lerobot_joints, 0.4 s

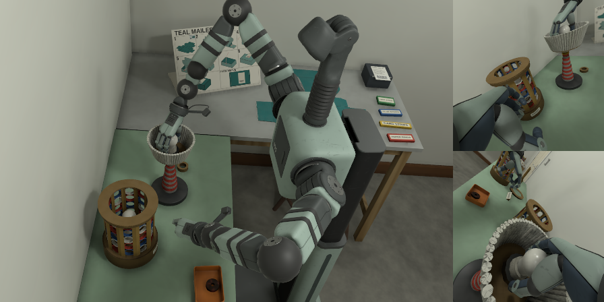R joints 145 33 0 125 -9 -5 -73, 434 -205 247, 0 0 -100, 62 78 0, 52, tips 13 7 105, 17 72 105, 3 72 105, -10 72 102. L joints 124 53 24 132 4 10 -51, 383 121 210, -21 -40 -89, -89 46 0, 31, tips 13 -10 91, 13 -70 91, 5 -36 62, -8 -34 55. Torso joints 825. Base. Camera 495 928 1368, -16 -69 -70, -99 11 11
{"right_j1.pos": 145.3, "right_j2.pos": 33.3, "right_j3.pos": 0.0, "right_j4.pos": 124.6, "right_j5.pos": -8.6, "right_j6.pos": -4.9, "right_j7.pos": -73.3, "right_grip.pos": 64, "right_thumb_x.pos": 12.6, "right_thumb_y.pos": 7.4, "right_thumb_z.pos": 104.9, "right_index_x.pos": 17.2, "right_index_y.pos": 72.0, "right_index_z.pos": 105.2, "right_middle_x.pos": 2.9, "right_middle_y.pos": 71.6, "right_middle_z.pos": 105.1, "right_ring_x.pos": -10.1, "right_ring_y.pos": 72.2, "right_ring_z.pos": 102.4, "left_j1.pos": 124.4, "left_j2.pos": 53.1, "left_j3.pos": 24.0, "left_j4.pos": 132.1, "left_j5.pos": 4.1, "left_j6.pos": 9.7, "left_j7.pos": -50.7, "left_grip.pos": 38, "left_thumb_x.pos": 12.8, "left_thumb_y.pos": -9.6, "left_thumb_z.pos": 91.0, "left_index_x.pos": 13.2, "left_index_y.pos": -69.6, "left_index_z.pos": 91.3, "left_middle_x.pos": 5.4, "left_middle_y.pos": -36.4, "left_middle_z.pos": 61.9, "left_ring_x.pos": -8.1, "left_ring_y.pos": -33.7, "left_ring_z.pos": 55.5, "t1.pos": 825.2, "forward.pos": 0.0, "left.pos": 0.0, "turn_left.pos": 0.0}

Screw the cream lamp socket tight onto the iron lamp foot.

{"right_j1.pos": 135.7, "right_j2.pos": 26.2, "right_j3.pos": 1.0, "right_j4.pos": 104.8, "right_j5.pos": -18.4, "right_j6.pos": -43.7, "right_j7.pos": -106.2, "right_grip.pos": 65, "right_thumb_x.pos": 12.7, "right_thumb_y.pos": 7.4, "right_thumb_z.pos": 104.9, "right_index_x.pos": 17.2, "right_index_y.pos": 72.5, "right_index_z.pos": 105.2, "right_middle_x.pos": 2.9, "right_middle_y.pos": 71.5, "right_middle_z.pos": 105.0, "right_ring_x.pos": -10.1, "right_ring_y.pos": 72.4, "right_ring_z.pos": 102.4, "left_j1.pos": 124.5, "left_j2.pos": 53.2, "left_j3.pos": 24.0, "left_j4.pos": 132.2, "left_j5.pos": 4.1, "left_j6.pos": 9.7, "left_j7.pos": -50.7, "left_grip.pos": 38, "left_thumb_x.pos": 12.8, "left_thumb_y.pos": -8.7, "left_thumb_z.pos": 91.1, "left_index_x.pos": 13.2, "left_index_y.pos": -69.7, "left_index_z.pos": 91.2, "left_middle_x.pos": 5.4, "left_middle_y.pos": -36.4, "left_middle_z.pos": 62.0, "left_ring_x.pos": -8.1, "left_ring_y.pos": -33.9, "left_ring_z.pos": 54.9, "t1.pos": 825.2, "forward.pos": 0.1, "left.pos": -0.1, "turn_left.pos": 0.0}
